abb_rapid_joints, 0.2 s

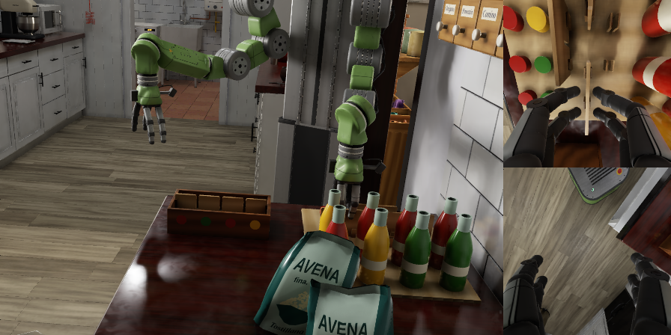R joints 24 -33 88 52 129 136 44, 418 -350 165, 0 0 -100, 49 87 0, 126, tips 18 -74 147, 18 74 147, -18 74 147, -18 -74 147. L joints 15 -21 53 72 132 132 -37, 434 293 78, 0 0 -100, 90 44 0, 18, tips 18 15 147, 18 -18 146, -18 -17 147, -18 18 146. Torso joints 835. Base. Camera 1609 632 604, -84 -43 -33, -48 88 6
T_ROB_R: MoveAbsJ [24.3,-33.2,88.2,51.7,129.2,135.6,44.2], vmax, fine, tool0;
T_ROB_R: g_MoveTo 126.1;
T_ROB_R: Set_thumb [18.4,-73.8,146.7];
T_ROB_R: Set_index [18.4,73.7,146.7];
T_ROB_R: Set_middle [-18.4,73.7,146.7];
T_ROB_R: Set_ring [-18.4,-73.7,146.7];
T_ROB_L: MoveAbsJ [15.2,-20.6,52.9,72.0,131.9,131.6,-37.3], vmax, fine, tool0;
T_ROB_L: g_MoveTo 17.6;
T_ROB_L: Set_thumb [18.4,15.4,146.6];
T_ROB_L: Set_index [18.4,-18.2,146.3];
T_ROB_L: Set_middle [-18.4,-16.6,146.6];
T_ROB_L: Set_ring [-18.4,17.9,146.4];
Set_torso [834.5];
Set_base [0.0,0.0,0.0];

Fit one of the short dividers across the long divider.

T_ROB_R: Set_index [18.4,73.6,146.7];
T_ROB_R: Set_middle [-18.4,73.6,146.7];
T_ROB_L: MoveAbsJ [15.2,-20.4,51.9,72.2,132.7,130.4,-36.5], vmax, fine, tool0;
T_ROB_L: g_MoveTo 9.7;
T_ROB_L: Set_thumb [18.4,10.4,146.6];
T_ROB_L: Set_index [18.4,-14.2,146.3];
T_ROB_L: Set_middle [-18.4,-11.6,146.6];
T_ROB_L: Set_ring [-18.4,13.9,146.4];
